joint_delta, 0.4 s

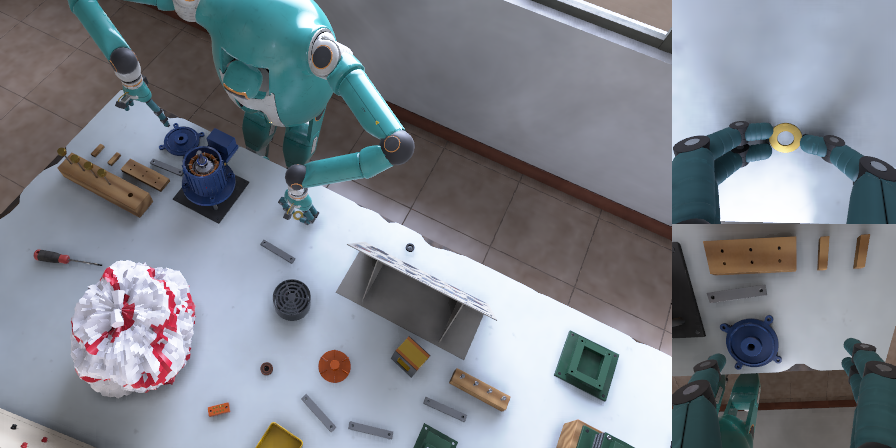R joints 86 90 -80 137 -90 75 -24, 318 -273 148, -1 -1 -100, 1 -100 1, 126, tips 0 -74 145, 12 73 147, -12 73 147. L joints 62 80 -80 125 -112 64 -24, 332 293 0, 1 -1 -100, 1 -100 1, 26, tips 0 24 130, 12 -18 131, -12 -19 131. Torso joints 468. Base. Camera 1022 740 1529, -42 -19 -89, -48 88 4

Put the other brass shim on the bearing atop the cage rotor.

R500501500501500500500500t500500500i500500500m500500500 L504507504507507504499485t500495498i500503499m500503499 B500500500
